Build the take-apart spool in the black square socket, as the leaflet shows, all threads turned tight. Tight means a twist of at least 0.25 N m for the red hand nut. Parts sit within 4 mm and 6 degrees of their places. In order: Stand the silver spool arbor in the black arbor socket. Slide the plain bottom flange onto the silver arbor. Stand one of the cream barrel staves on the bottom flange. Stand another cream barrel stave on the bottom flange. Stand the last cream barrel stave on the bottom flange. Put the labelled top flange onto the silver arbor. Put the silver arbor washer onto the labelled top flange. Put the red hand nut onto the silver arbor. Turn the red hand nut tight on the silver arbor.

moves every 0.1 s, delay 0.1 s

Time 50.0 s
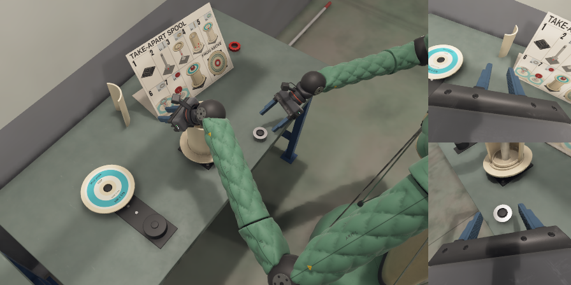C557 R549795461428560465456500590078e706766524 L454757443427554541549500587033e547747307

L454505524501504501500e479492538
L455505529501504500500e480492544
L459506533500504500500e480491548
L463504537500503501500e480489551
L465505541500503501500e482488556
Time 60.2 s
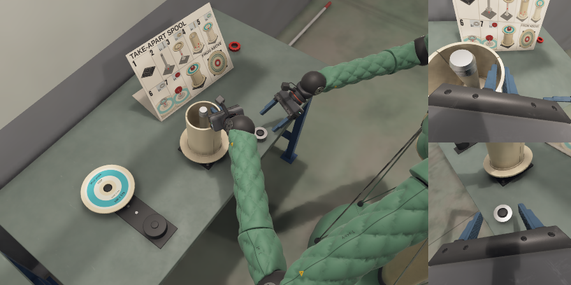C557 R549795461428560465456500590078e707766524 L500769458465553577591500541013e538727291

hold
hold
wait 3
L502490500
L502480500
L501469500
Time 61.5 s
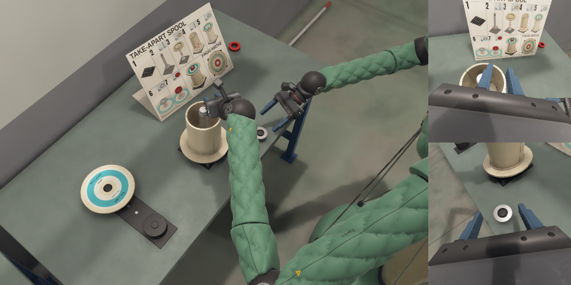C557 R549795461428560465456500590078e707766524 L493745451458558570589513544029e531713288

L472483473485496512500
L471497473484495512500
L470510472484495512500
L472517473485496512497
L472524472485496512500
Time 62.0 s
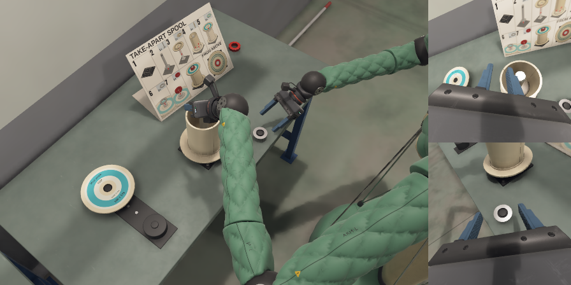C557 R549795461428560465456500590078e707766524 L478746437440563549580543542027e528705285

L472527472485495513500
L472530472485495513500
L472532472485495513500
L472535472484495513500
L473536472484495513497
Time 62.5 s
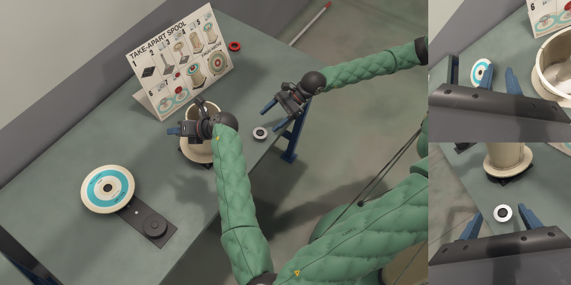C557 R549795461428560465456500590078e707766524 L464760424424558530566567534026e529707285

L473536473484495513500
L473536473485495512496
L473536473485495512500
L473538472485496513500
L474536473485496512500
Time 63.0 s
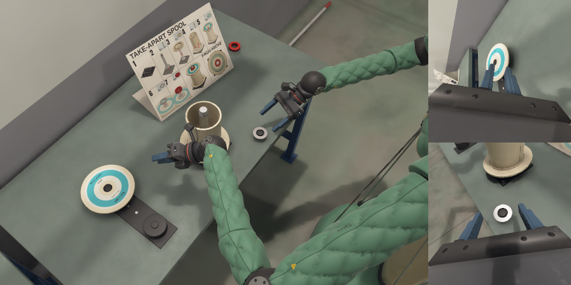C557 R549795461428560465456500590078e707766524 L447782408410543506544589515022e531715291

L474534473486496512500
L481525481489497509500
L488518486492497506500
L495506495
L500501499499500501500
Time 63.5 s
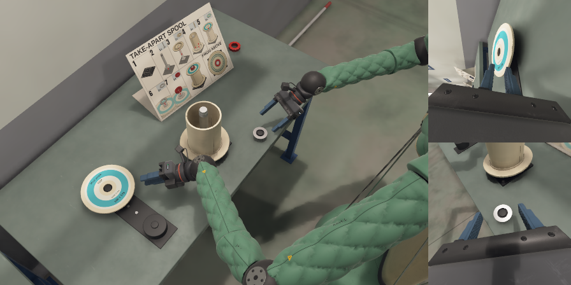C557 R549795461428560465456500590078e707766524 L438795399405531495531595501022e531721296

hold
hold
L501498500
hold
hold
L497504500
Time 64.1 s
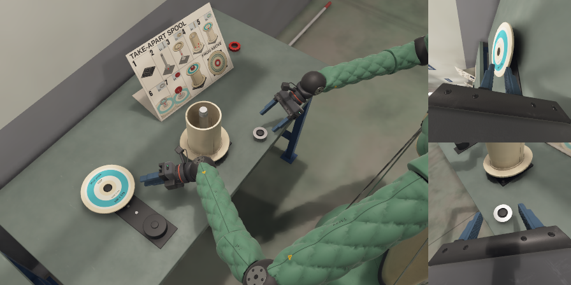C557 R549795461428560465456500590078e707766524 L438795399405531495531595501022e531720296

L492510500
L488515499
L485516499501500500500
L485514500
L485509499
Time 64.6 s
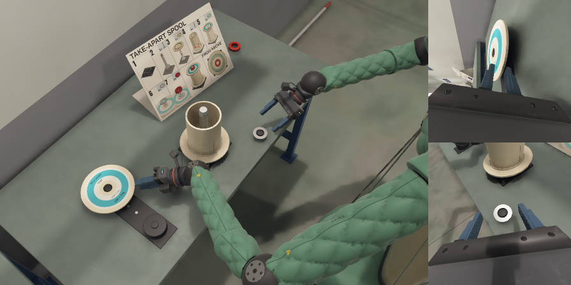C557 R549795461428560465456500590078e707766524 L430802399405531496531595502022e531724301

L486505499
L487503500
L489500500500500502500
L491497499500500505500
L496494500500500508500
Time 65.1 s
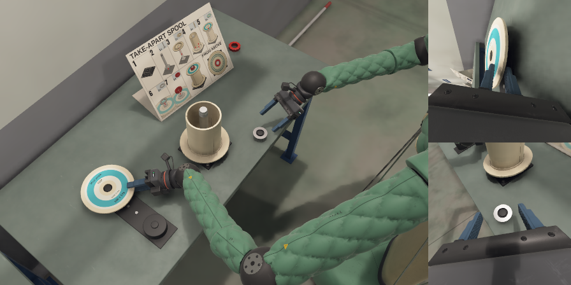C557 R549795461428560465456500590078e707766524 L424805398404529496529596502022e530725304

L500491500499500510500
L502490500499500510500
L502490500499500509500
L501493500500500506500
hold
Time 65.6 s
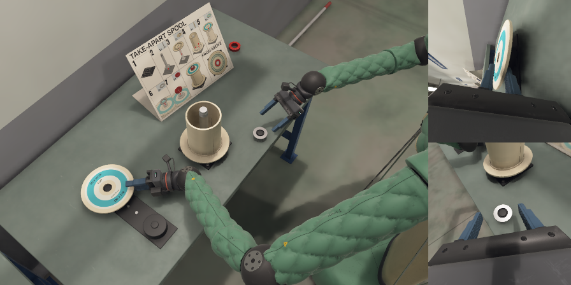C557 R549795461428560465456500590078e707766524 L423801398401514496514599501023e531727306

hold
L501498500500500500477
hold
hold
hold
hold
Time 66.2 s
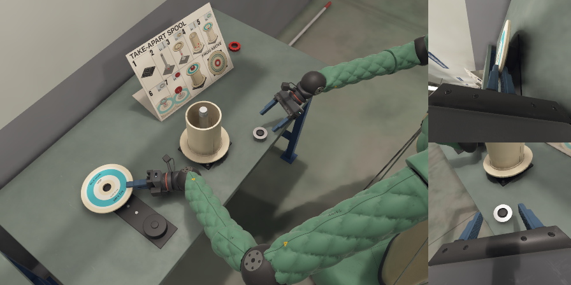C557 R549795461428560465456500590078e707766524 L423801398401513496513599501007e531727307

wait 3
L502492500499500503500
L503485500499500505500
L504477500499500508500
L508472501500502510500
L520467502500507508500
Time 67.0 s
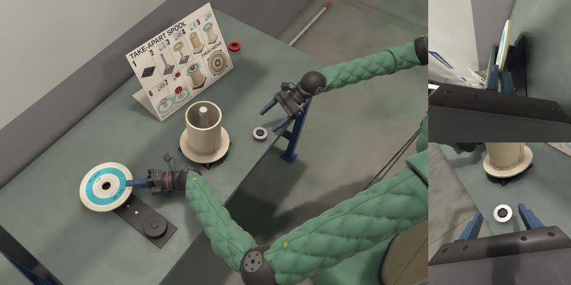C557 R549795461428560465456500590078e707766524 L424797398400507496507600500007e531727305

L532464502500512504500
L541461501500516502500
L545461503500518502500
L545462503500518501500
L545461504500518501500
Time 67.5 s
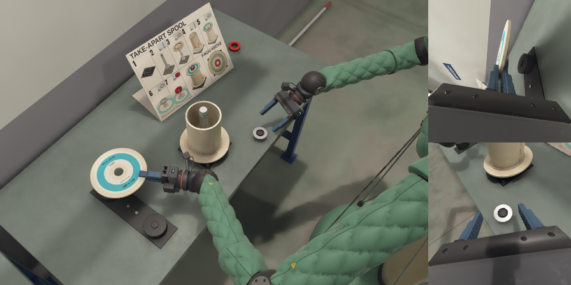C557 R549795460428560465456500590078e707766524 L442778399402500521500600500007e534712283

L545462504500519501500
L546461505501519501500
L546462506501519501500
L548462508500519501500
L547464510500519501500
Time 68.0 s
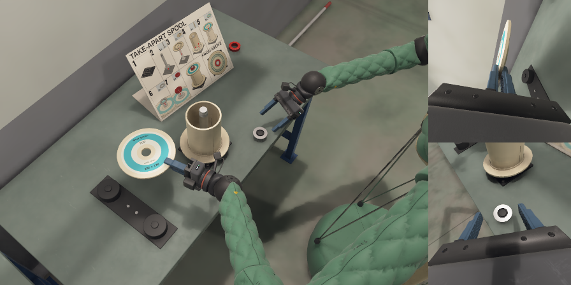C557 R549795461428560465456500590078e707766525 L465760401414501552501600500007e539696264

L548465514501520501500
L546470520501520501500
L544476527501520501500e499489497
L538485538500519501500
L531495547500518500500
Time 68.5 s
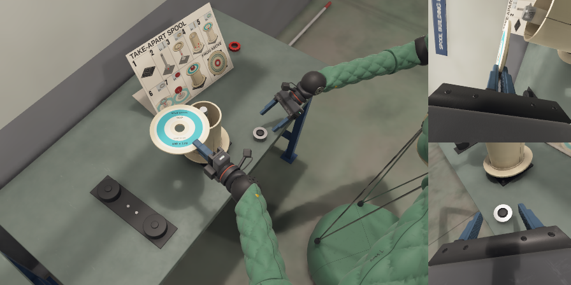C557 R549795461428560465456500590078e707766525 L488745411437500578500600500007e541687258

L526505549501516500500
L520511543501513500500
L512514526501508501500
L506514510
L503509501
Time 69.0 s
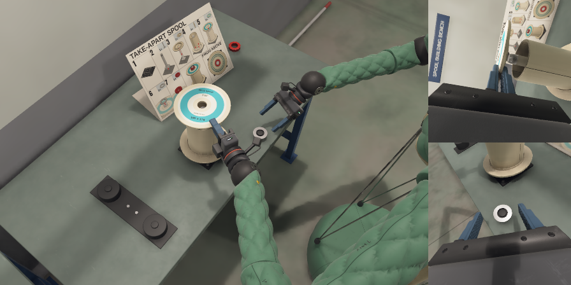C557 R549795461428560465456500590078e707766524 L498749430456500590500600500007e537696267

hold
hold
L502498501
hold
hold
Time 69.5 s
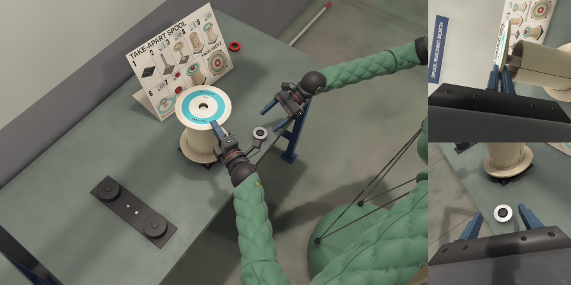C557 R549795461428560465456500590078e707766524 L498752430456500590500600500007e537697268

hold
L501498500
L501500500
L501502501
L501503501
